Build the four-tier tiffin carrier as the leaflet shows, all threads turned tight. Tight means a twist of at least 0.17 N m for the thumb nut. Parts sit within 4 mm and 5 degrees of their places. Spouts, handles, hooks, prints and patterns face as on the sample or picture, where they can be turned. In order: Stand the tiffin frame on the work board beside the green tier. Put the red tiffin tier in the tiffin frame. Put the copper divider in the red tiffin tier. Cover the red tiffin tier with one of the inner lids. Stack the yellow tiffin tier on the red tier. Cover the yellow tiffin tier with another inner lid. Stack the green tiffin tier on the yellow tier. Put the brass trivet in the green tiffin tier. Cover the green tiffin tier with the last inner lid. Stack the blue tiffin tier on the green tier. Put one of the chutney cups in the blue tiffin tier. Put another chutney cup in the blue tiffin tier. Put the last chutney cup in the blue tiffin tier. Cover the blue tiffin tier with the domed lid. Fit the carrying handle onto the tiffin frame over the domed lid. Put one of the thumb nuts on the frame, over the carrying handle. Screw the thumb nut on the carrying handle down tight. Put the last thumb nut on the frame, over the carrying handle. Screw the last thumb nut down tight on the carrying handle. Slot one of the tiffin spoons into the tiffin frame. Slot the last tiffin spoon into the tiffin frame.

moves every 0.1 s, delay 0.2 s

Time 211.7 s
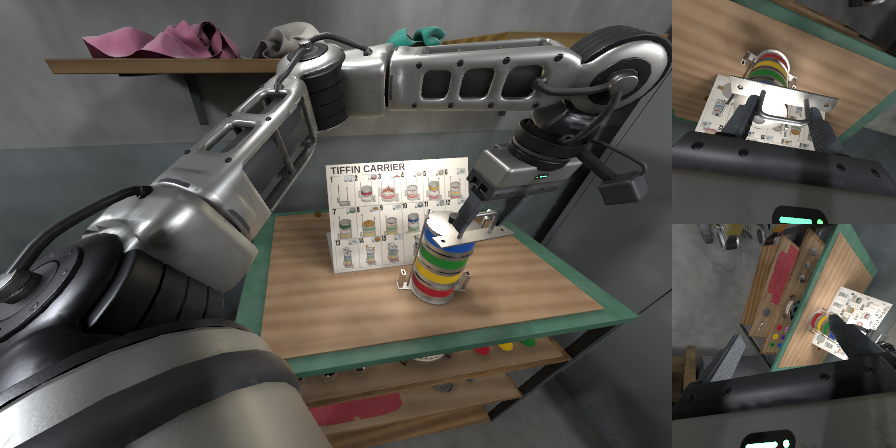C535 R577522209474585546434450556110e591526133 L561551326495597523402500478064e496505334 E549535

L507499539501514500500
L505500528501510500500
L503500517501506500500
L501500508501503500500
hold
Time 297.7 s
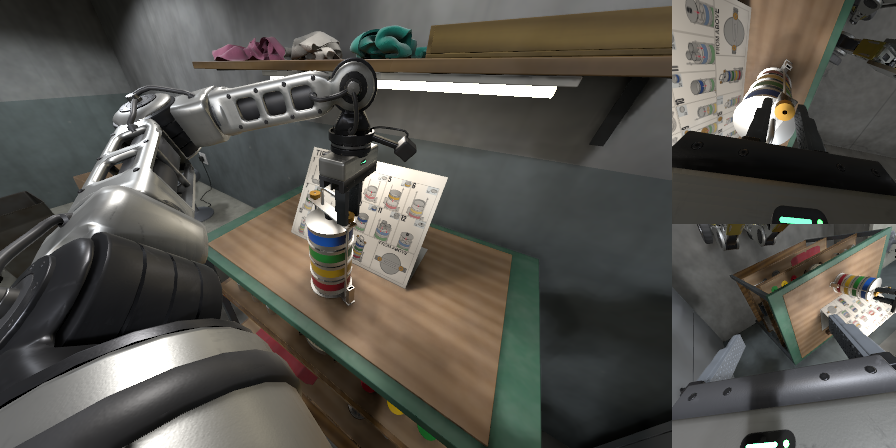C535 R577521209475585546434450556110e591526133 L508559339500600500443500418030e437518338 E549535

L500500500500538500500
L500500500500545500500
L500500500500545500500e501499500
L500500500500545500500
L500500500500545500500
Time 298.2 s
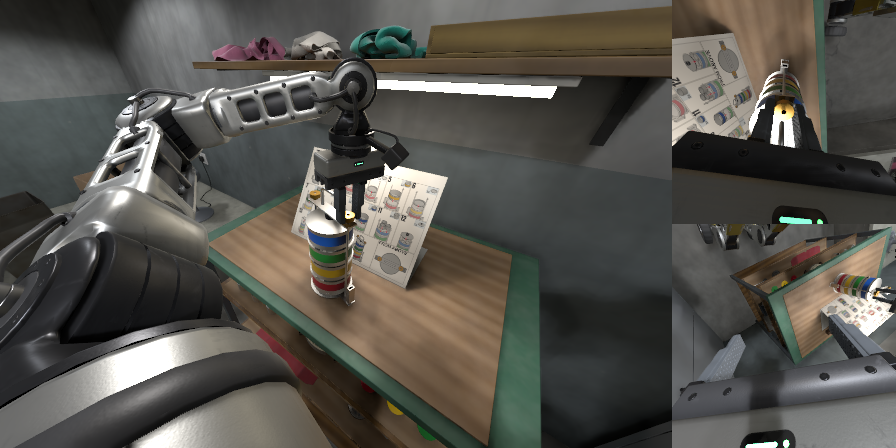C535 R577521209475585546434450556110e591526133 L508559339500600500409500460024e437519338 E549535

L500500500500545500500
L500500501501542500500
L500500501501528500500
L500500500500509500510e500496499
L500500500500481500505
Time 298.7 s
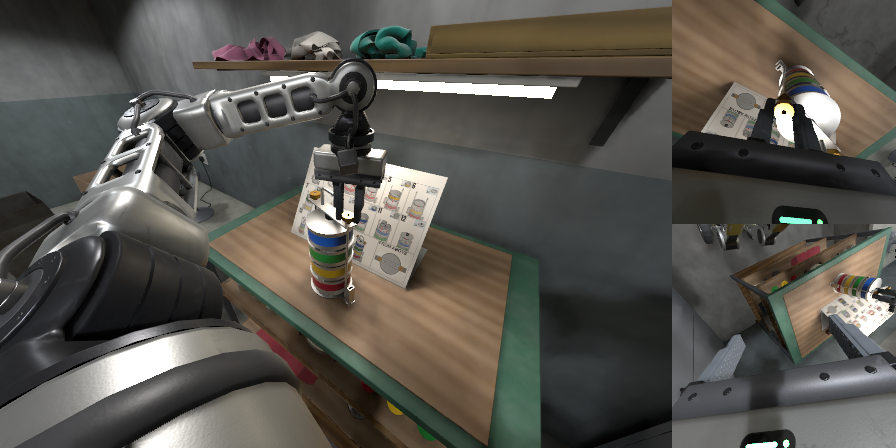C535 R577522209475585546434450556110e591526133 L508559339500600500408500538024e437520339 E549535

L500500500500457500500
L500500500500447500500
L500500500500446500500
L500500500500446500500e500496499
L500500500500446500500
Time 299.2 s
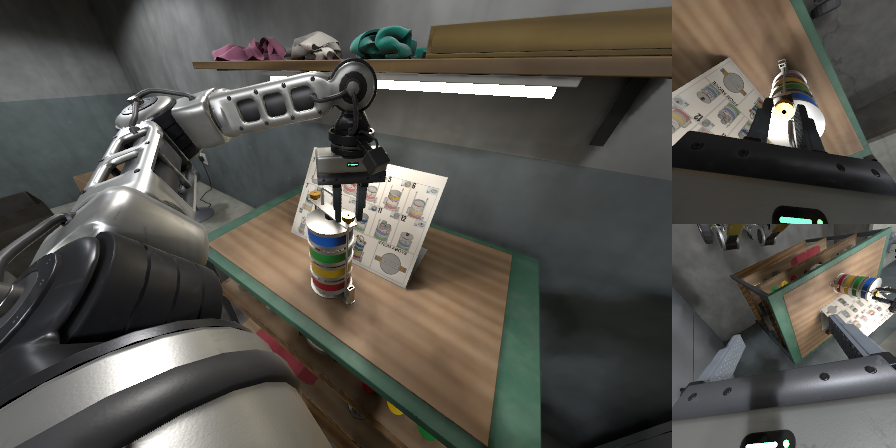C535 R577522209475585546434450556110e591526133 L508559339500600500402500480029e437519338 E549535

L500500500500446500500
L500500500500445500500
L500500500500445500500
L500500500500449500500e499497499
L500500500500467500500
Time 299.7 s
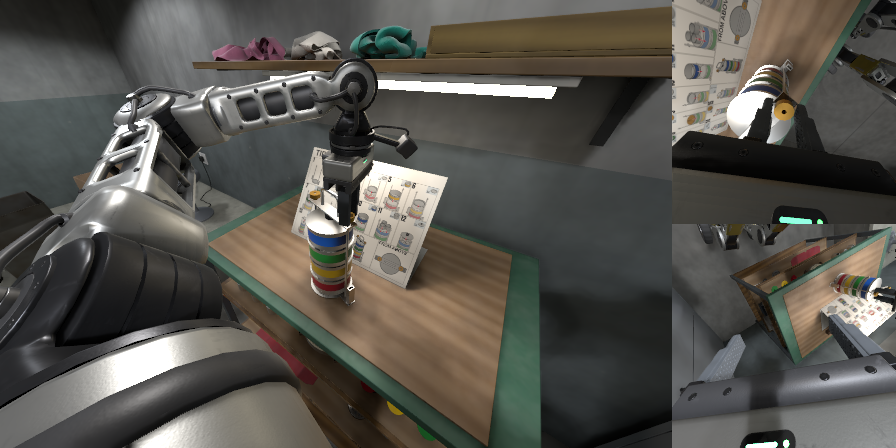C535 R577522209475585546434450556110e591526133 L508559339500600500468500405029e437518338 E549535

L500500500500489500491
L500500500500519500500
L500500500500543500500
L500500500500553500500
L500500500500554500500e500500500
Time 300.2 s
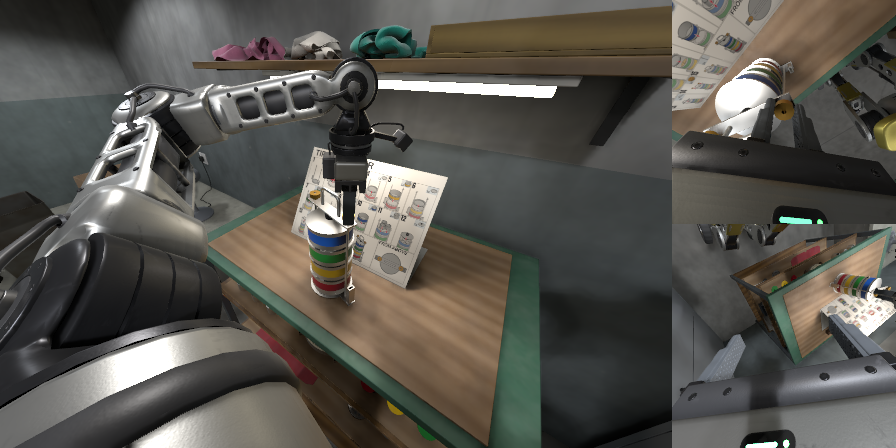C535 R577521209475585546434450556110e591526133 L508559339500600500485500401024e437518338 E549535

L500500500500554500500
L500500500500555500500
L500500500500555500500
L500500500500554500500e500500500
L500500500500554500500
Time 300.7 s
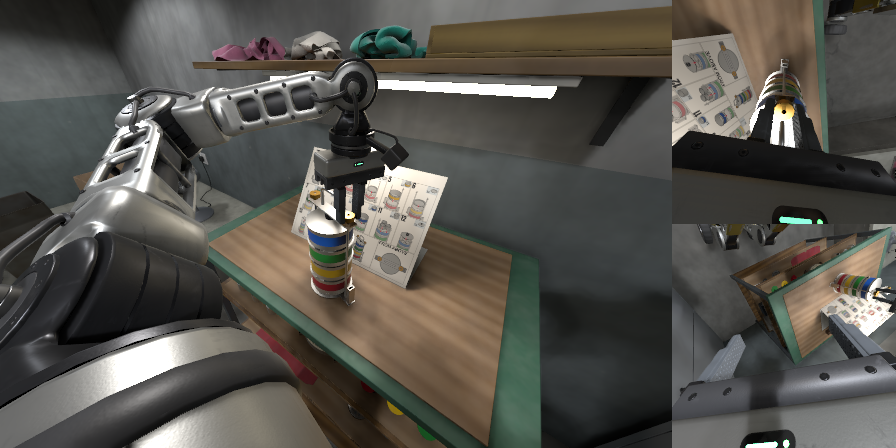C535 R577521209475585546434450556110e591526133 L508559339500600500407500463024e437519338 E549535

L500500500500551500500
L500500500500534500500
L500500500500511500510
L500500500500481500505
L500500500500457500500e500496499
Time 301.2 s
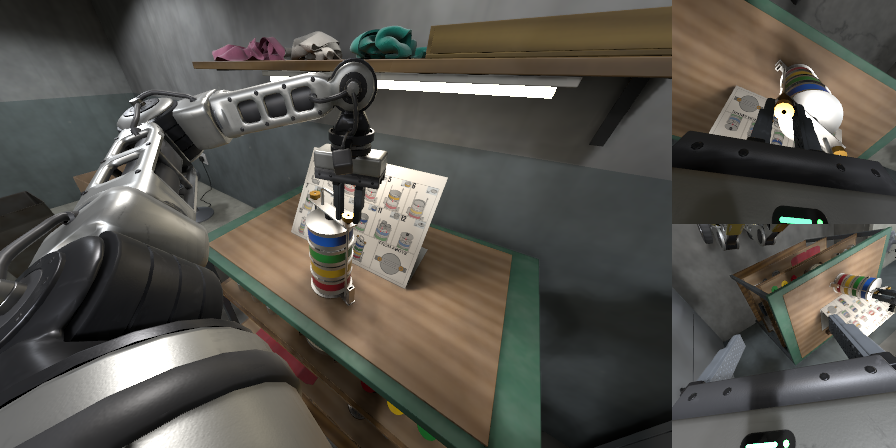C535 R577522209475585546434450556110e591526133 L508559339500600500409500542024e437520339 E549535

L500500500500448500500
L500499500500446500500
L500500500500445500500
L500500500500446500500
L500500500500446500500e499496499
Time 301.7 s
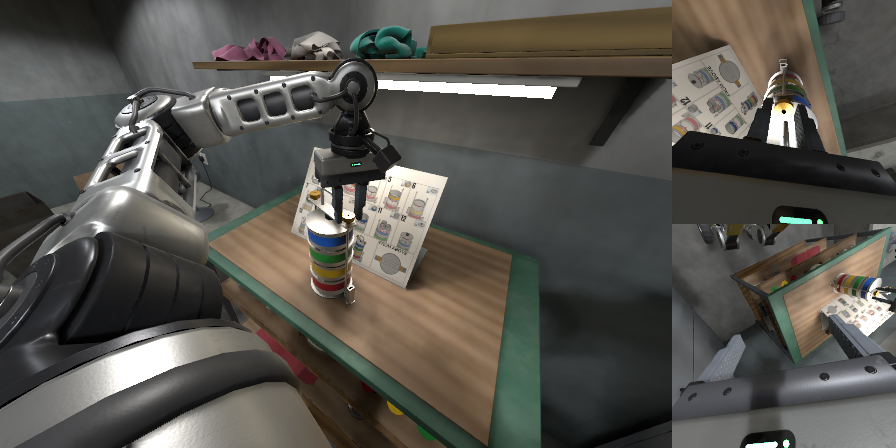C535 R577522209474585546434450556110e591526133 L508559339500600500408500460029e437519338 E549535

L500500500500445500500
L500500500500445500500
L500500500500449500500
L500500500500467500500
L500500500500486500500
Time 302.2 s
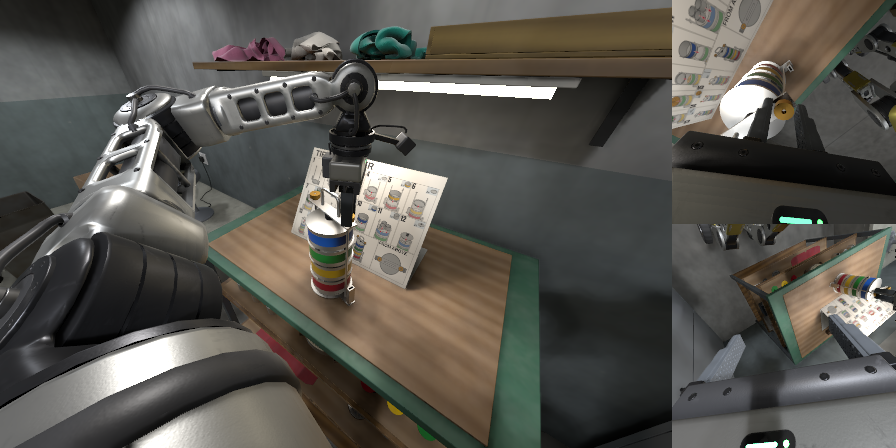C535 R577522209475585546434450556110e591527133 L508559339500600500488500401029e437518338 E549535

L500500500500496500500
hold
hold
L500500500500523500491e499498499
L500500500500546500500
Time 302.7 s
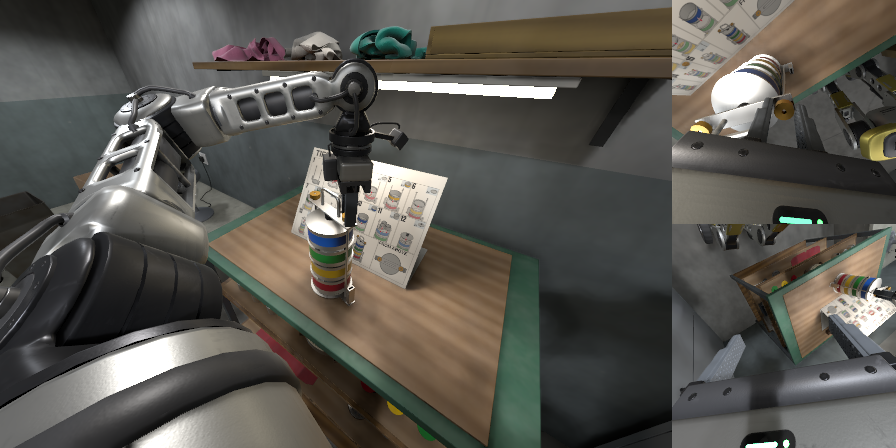C535 R577522209474585546434450556110e591527133 L508559339500600500510500400029e437518338 E549535

L500500500500554500500
L500500500500554500500
L500500500500554500500e500500500
L500500500500555500500
L500500500500555500500
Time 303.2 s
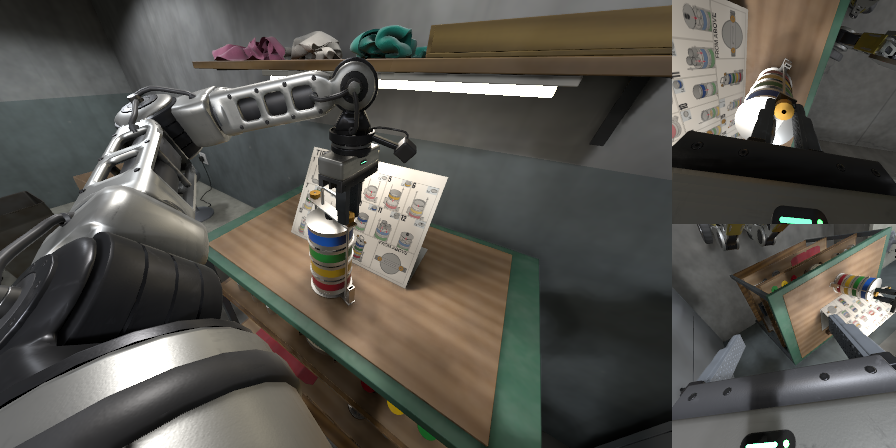C535 R577521209475585546434450556110e591526133 L508559339500600500431500428023e437518338 E549535

L500500500500554500500
L500500500500554500500e500500500
L500500500500551500500
L500500500500534500500
L500500500500511500510
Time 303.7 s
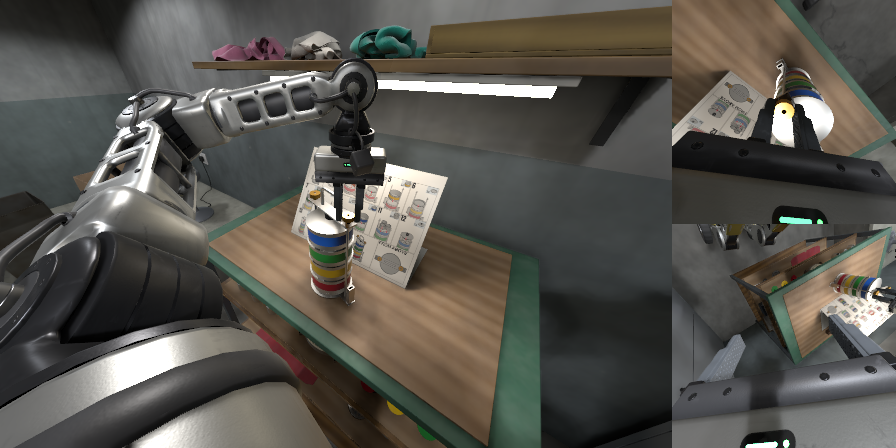C535 R577522209475585546434450556110e591526133 L508559339500600500403500523023e437519338 E549535

L500499500500481500506
L500499500500457500500
L500500500500448500500e500496499
L500501500500446500500
L500500500500445500500
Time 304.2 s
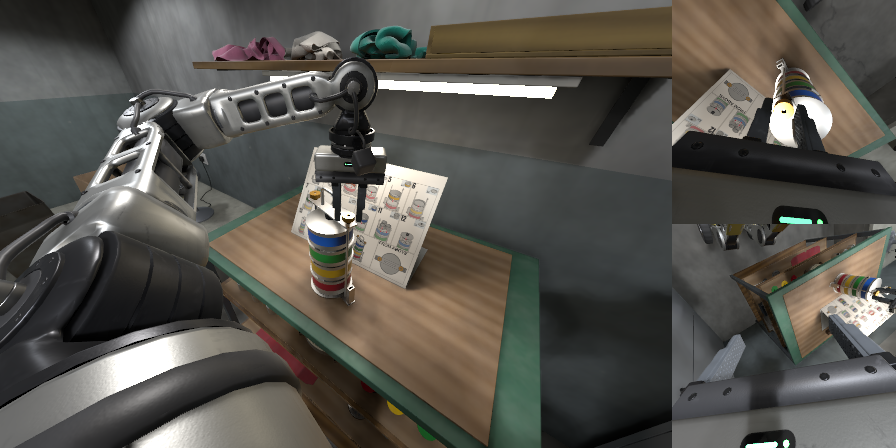C535 R577522209475585546434450556110e591526133 L508559339500600500400500501029e437519339 E549535

L500500500500446500500
L500500500500446500500
L500500500500445500500e498497499
L500500500500445499500
L500500500500449499500
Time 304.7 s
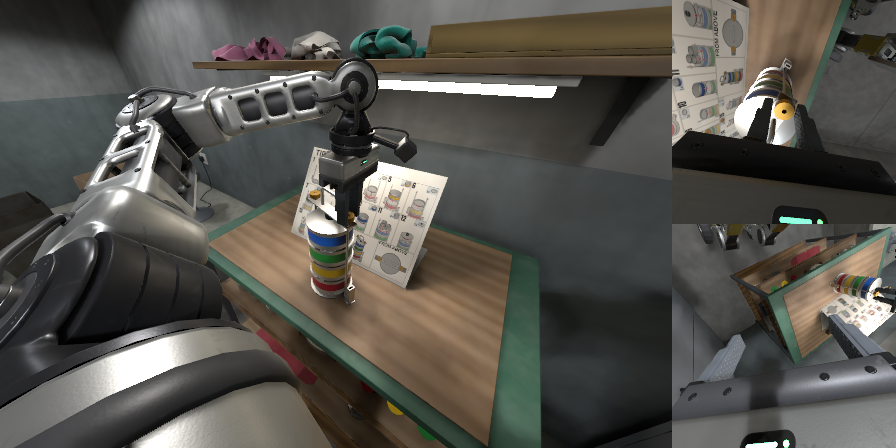C535 R577521209475585546434450556110e591526133 L508559339499600500458500409029e437518338 E549535

L500500500500467500500
L500500500500490500491
L500500500500519500500
L500500500500543500500e501499500
L500500500500553500500
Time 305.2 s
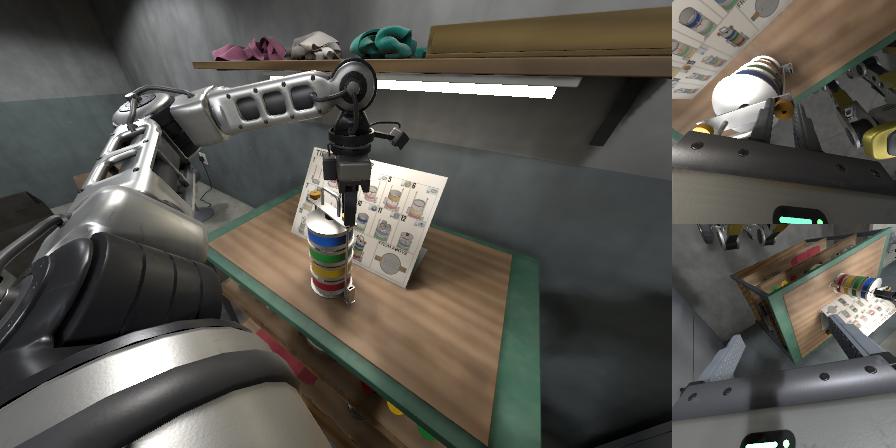C535 R577522209475585546434450556110e591526133 L508559339500600500502500400024e437518338 E549535

L500500500500554500500
L500500500500554500500
L500500500500554500500e500500500
L500500500500555500500
L500500500500555500500
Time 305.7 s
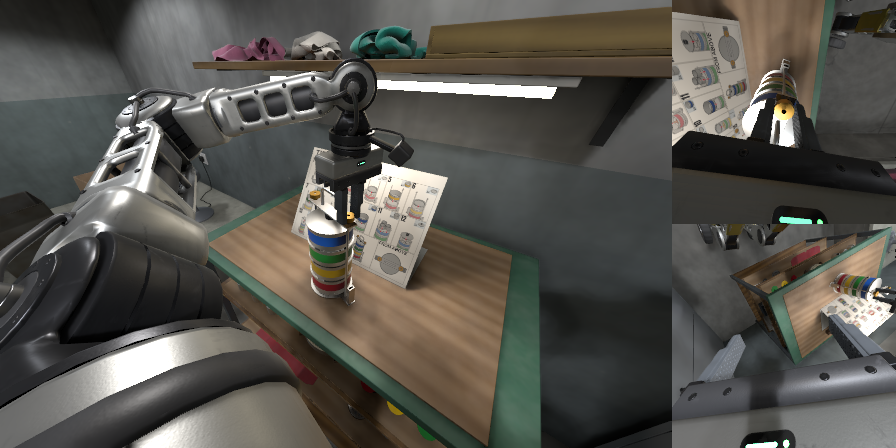C535 R577522209475585546434450556110e591526133 L508559339500600500417500444024e437519338 E549535

L500500500500554500500
L500500500501551500500e501500500
L500500500500534500500
L500500500500511500510
L500500500500481500505
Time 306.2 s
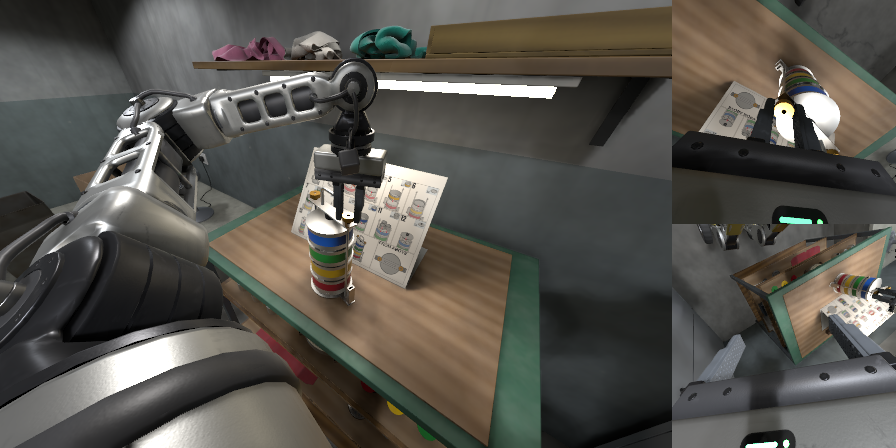C535 R577522209474585546434450556110e591526133 L508559339500600500407500538024e437519339 E549535

L500500500500457500500
L500500500500447500500e499496499
L500500500500446500500
L500500500500446500500
L500500500500446500500
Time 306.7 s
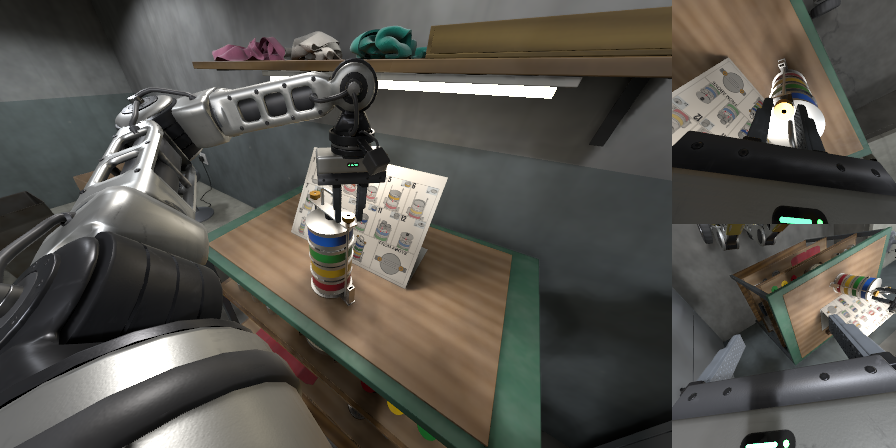C535 R577522209475585546434450556110e591526133 L508559339500600500402500480029e437519338 E549535

L500500500500445500500
L500500500500445500500e499497499
L500500500500446500500
L500500500500449500500
L500500500500466500500
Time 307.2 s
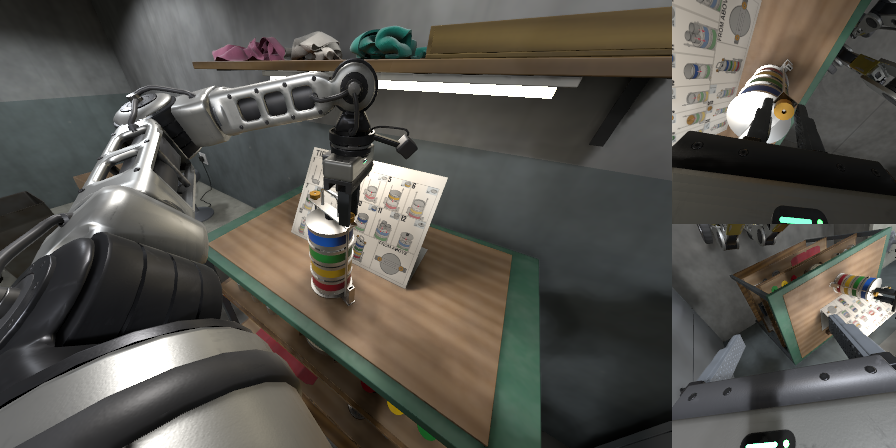C535 R577522209474585546434450556110e591526133 L508559339500600500468500405029e437518338 E549535

L500500500500486500500
L500500500500496500500
hold
hold
L500500500500523500491
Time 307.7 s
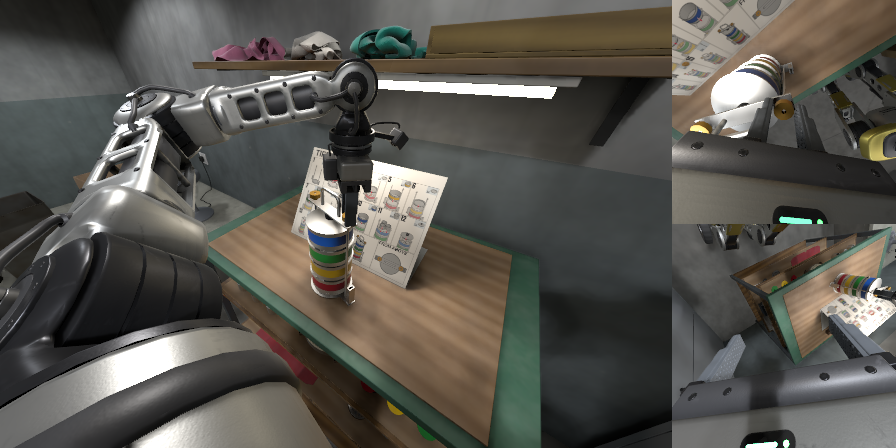C535 R577522209475585546434450556110e591526133 L508559339500600500510500400029e437518338 E549535

L500500500500547500500e498498499
L500500500500554500500
L500500500500554500500
L500500500500554500500
L500500500500555500500
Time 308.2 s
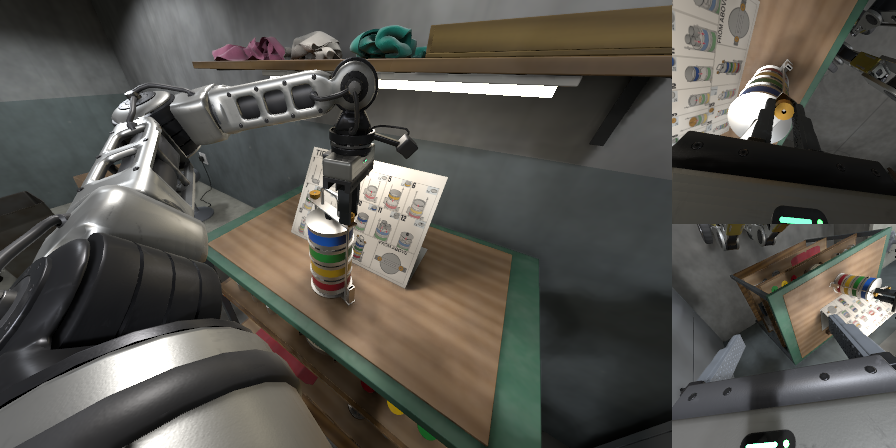C535 R577521209474585546434450556110e591526133 L508559339500600500447500415023e437518338 E549535

L500500500500555500500
L500500500500554500500e499500500
L500500500500554500500
L500500500500551500500
L500500500500534500500
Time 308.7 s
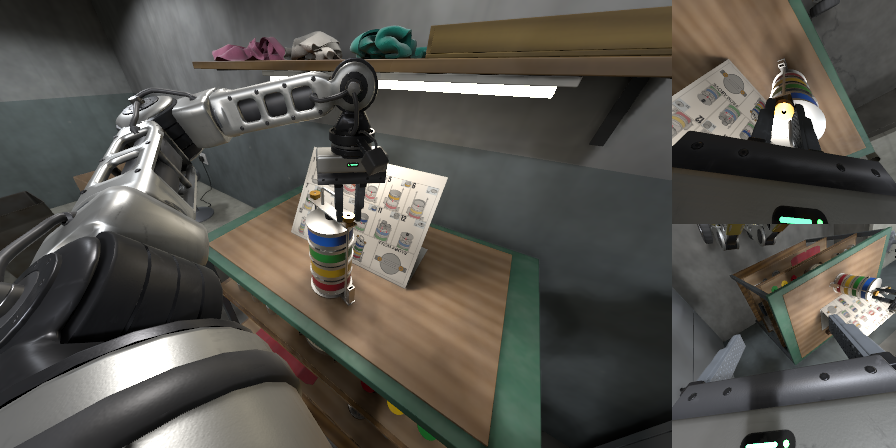C535 R577522209475585546434450556110e591526133 L508559339500600500400500503023e437519339 E549535

L500500500500511500506
L500500500500481500500
L500500500500457500500e499496499
L500500500500447500500
L500500500500446500500
